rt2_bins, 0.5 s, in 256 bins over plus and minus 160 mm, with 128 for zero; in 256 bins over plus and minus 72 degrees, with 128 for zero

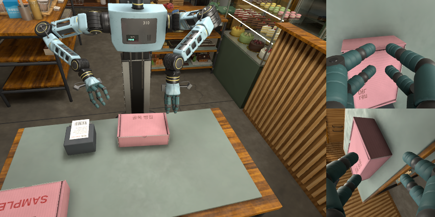R 424 -232 123, 72 42 -56, -42 -37 -83, 59, tips 19 -38 131, 19 38 131, -19 38 131, -19 -38 131. L 571 84 164, 30 -3 -95, 95 -9 31, 13, tips 19 15 131, 19 -15 131, -19 -15 131, -19 15 132. Base. Camera 1206 -145 776, -71 21 -67, 22 97 7

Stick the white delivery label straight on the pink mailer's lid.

0 159 67 138 130 138 83 119 128 128 128 128 128 128 128 128 128 128 128 128 155 153 134 128 125 128 225 128 128 128 128 128 128 128 128 128 128 128 128 128 128 128
